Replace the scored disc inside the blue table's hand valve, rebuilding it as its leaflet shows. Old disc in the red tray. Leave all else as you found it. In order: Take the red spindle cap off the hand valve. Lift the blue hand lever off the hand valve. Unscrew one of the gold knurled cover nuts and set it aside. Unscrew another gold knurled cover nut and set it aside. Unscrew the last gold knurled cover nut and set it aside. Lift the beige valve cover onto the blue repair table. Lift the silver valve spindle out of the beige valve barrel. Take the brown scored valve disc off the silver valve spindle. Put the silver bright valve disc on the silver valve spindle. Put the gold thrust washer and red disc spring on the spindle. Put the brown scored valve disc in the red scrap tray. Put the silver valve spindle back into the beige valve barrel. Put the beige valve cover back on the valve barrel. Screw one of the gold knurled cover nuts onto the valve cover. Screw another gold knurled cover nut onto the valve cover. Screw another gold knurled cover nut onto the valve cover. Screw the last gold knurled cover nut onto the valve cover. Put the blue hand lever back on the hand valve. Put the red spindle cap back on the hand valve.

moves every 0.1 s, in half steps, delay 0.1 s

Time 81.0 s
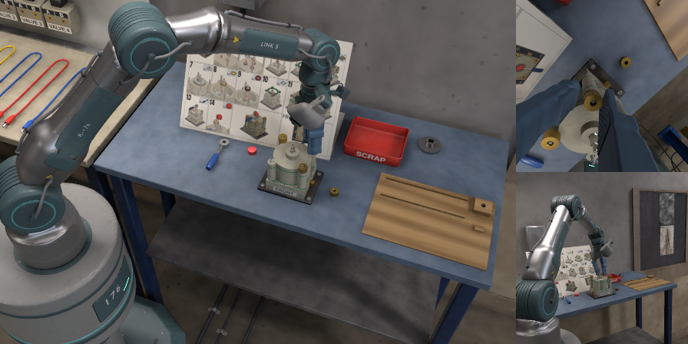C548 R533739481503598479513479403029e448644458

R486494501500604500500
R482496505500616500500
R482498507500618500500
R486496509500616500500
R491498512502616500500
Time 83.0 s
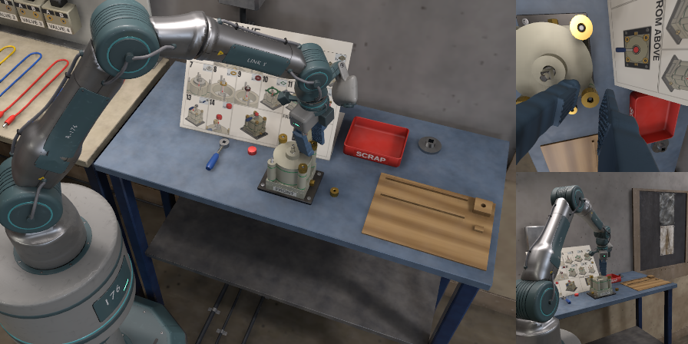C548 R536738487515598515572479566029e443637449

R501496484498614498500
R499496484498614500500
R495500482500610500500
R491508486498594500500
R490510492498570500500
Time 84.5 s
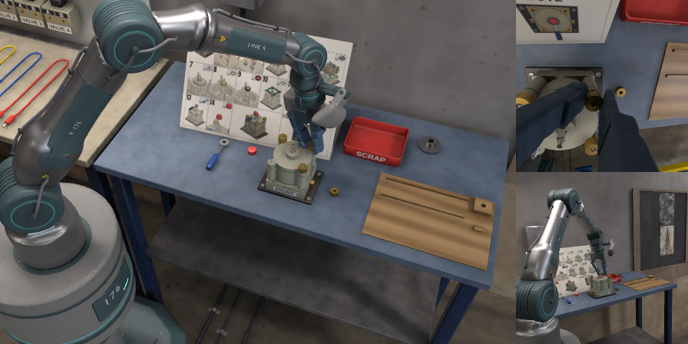C548 R535740482517598488581479445019e443639455

R502498510500392500500
R500498510500388498500
R498498510502388498500
R494498510502388500500
R492498508500386498500
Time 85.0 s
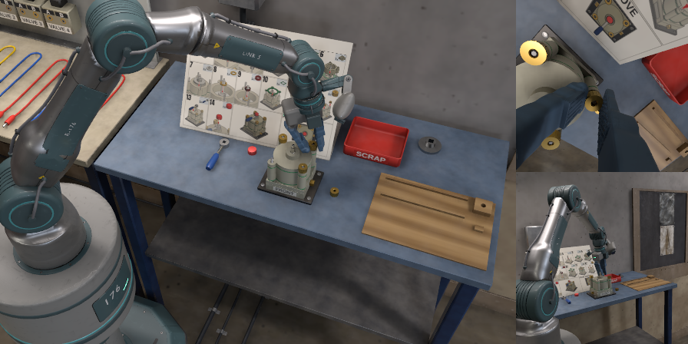C548 R536740485520598506594480526019e441636451

R490498508500384498500
R488498507502384498500
R488498505502382498500
R486498503502382498500
R486496499502382500500
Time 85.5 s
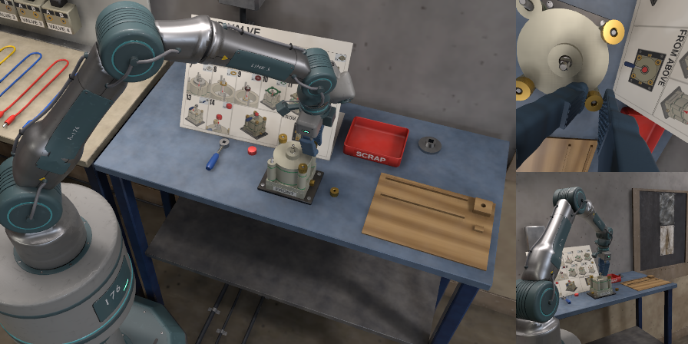C548 R533740487505598519526480595019e446639448

R486496497502382500500
R488496495502382500500
R488498493502384500500
R490498490502384500500
R491498488500384500500
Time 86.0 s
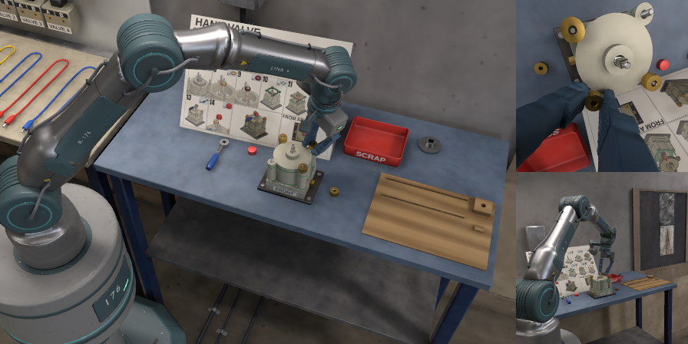C548 R531740486486598514430480569019e453646450

R493498488500384500500
R495498486500384500500
R497498486500384500500
R501498488498384500500
R504498490498384500500
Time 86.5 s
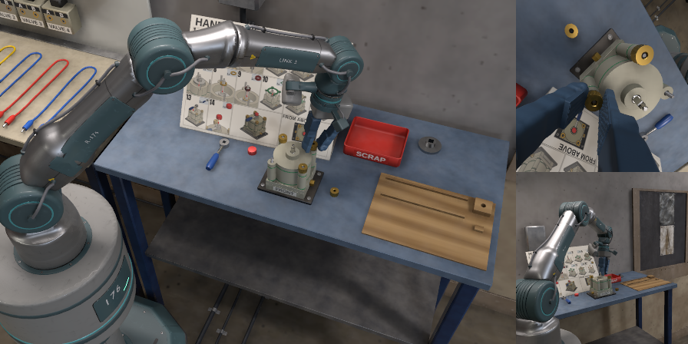C548 R530740483480598495406480473019e456650455

R506498490498384500500
R506498492500384500500
R508498494500384498500
R510498496500384498500
R506494498500408500500
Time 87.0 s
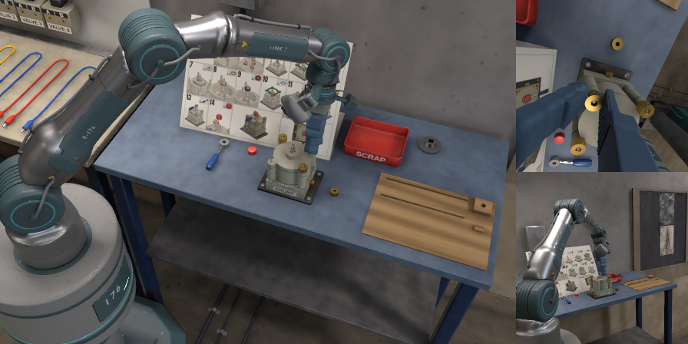C548 R532740481495598480478480405018e451647458

R502490498500454500500
R500486498
R498482498
R496476498
R496468498
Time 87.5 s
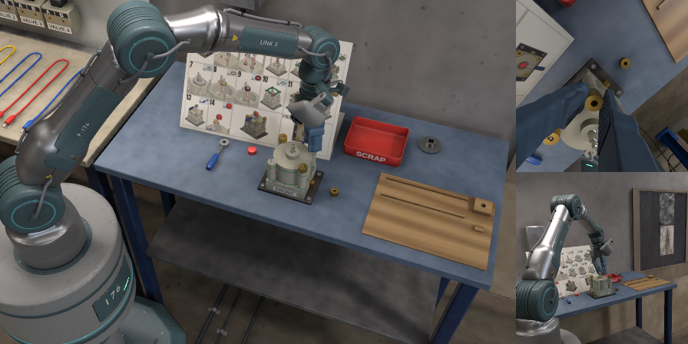C548 R533738481504598480518480404019e448644457

R502466494500520500500
R509468488500556500500
R519482481500586500500
R529494477500602500500
R533506474500608502500
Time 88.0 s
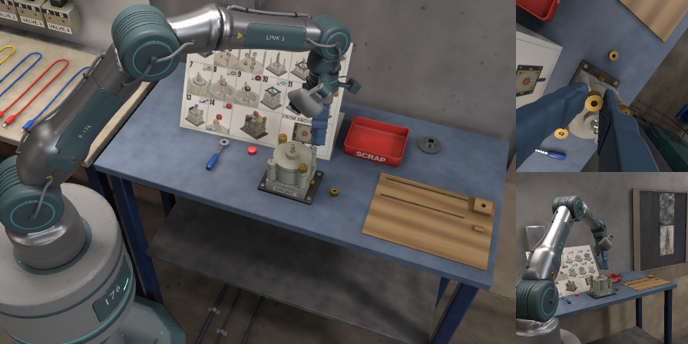C548 R536731479497598480484480403019e451646457

R535514476500608502500
R533520480500608500500
R531528484500610498500
R527534487500610498500
R526542491502608500500
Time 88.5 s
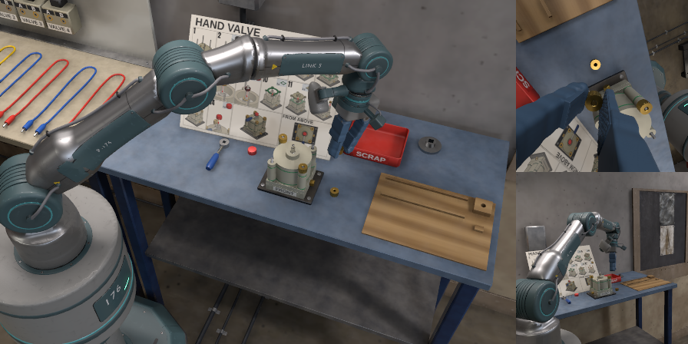C548 R545736474481598491410479461019e466663453

R524546495502608500500
R520550499500610500500
R516552501500610498500
R514552503500608498500
R512548501500602498500
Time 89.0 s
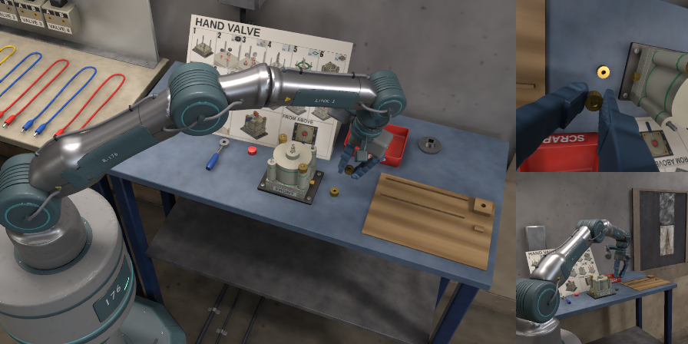C548 R552749473482598511419479554019e471669447

R510542502500590498500
R504538502500564498500
R500538500500530498500
R498532500
R498522498
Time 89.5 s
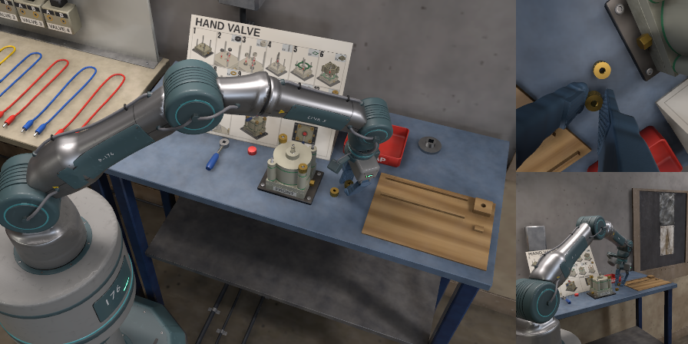C548 R554761474493598520470479593019e470666444

R498510498
hold
hold
R496498500500500500510
hold
hold
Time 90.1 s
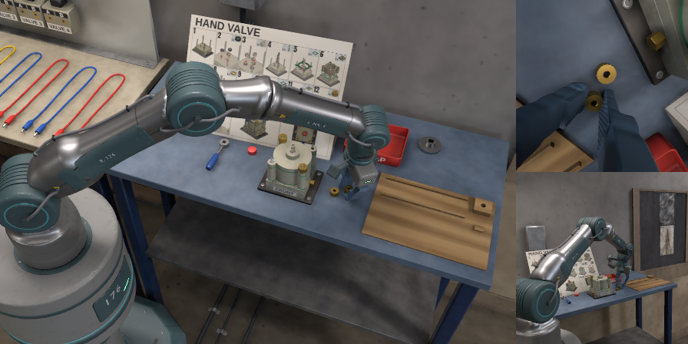C548 R554765473493598520470479593019e470667445

R498498498
hold
hold
R498500496
R498484498
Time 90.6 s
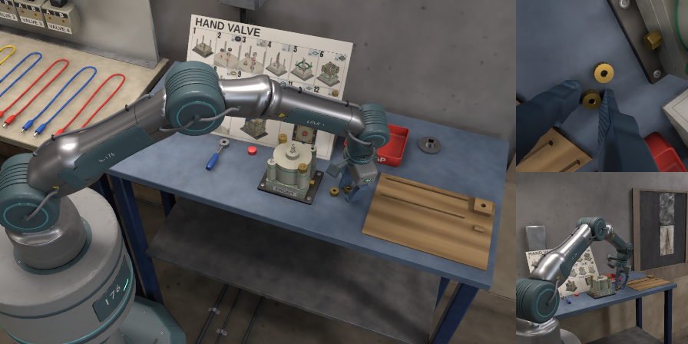C548 R554764474494598520469479593026e470667445

R498464500500506500500
R498438500500540498500
R498422500500576498500
R494414496500600500500
R490412494500608500500
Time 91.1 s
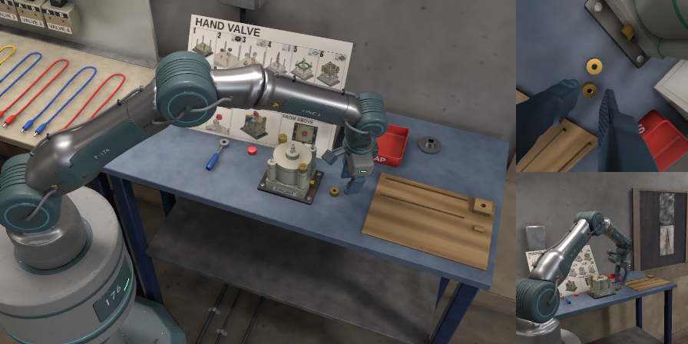C548 R555754474500598521496479598029e465659444

R477414489500612500500
R461420484500614500500
R445434479500614500500
R433448475500614500500
R421466472500614500500
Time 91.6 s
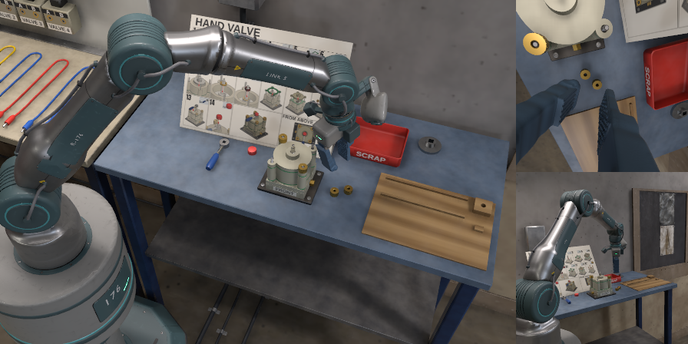C548 R547733471518598512581479555029e447639443

R416484470498612502500
R433512475498600502500
R457536482498582502500
R480546491498550502500
R492540496
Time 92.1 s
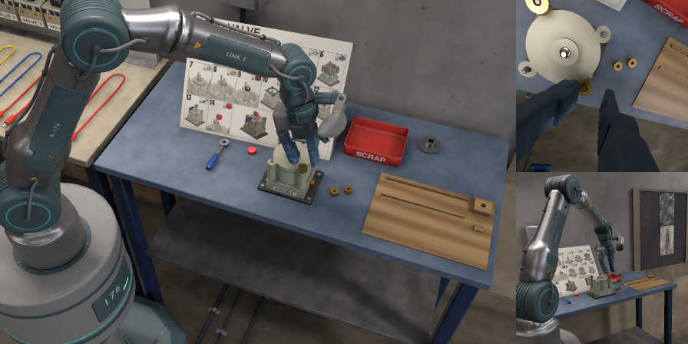C548 R531733465521598494593479469029e434630444

R496528498
R496518498
R496508498
hold
R498504498500500500500
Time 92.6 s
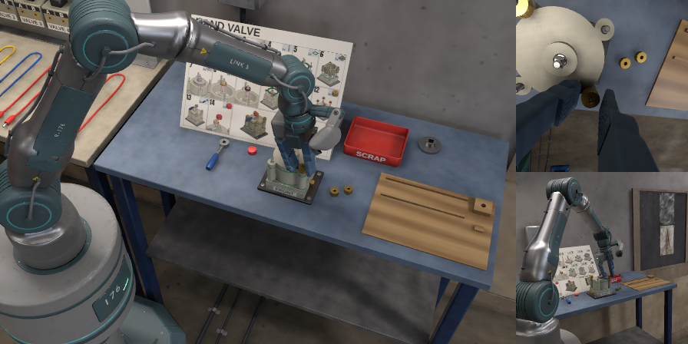C548 R530739464519598492590479461028e436631445

hold
R496504498500500500472
hold
R498504498
hold
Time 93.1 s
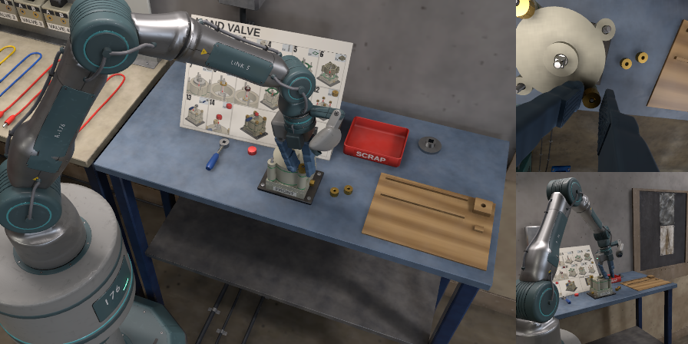C548 R529740465518598492590480461021e436632445

R504500498500492498500
R504500502500456498500
R504500506500414498500
R502500508500394498500
R500500510500390498500
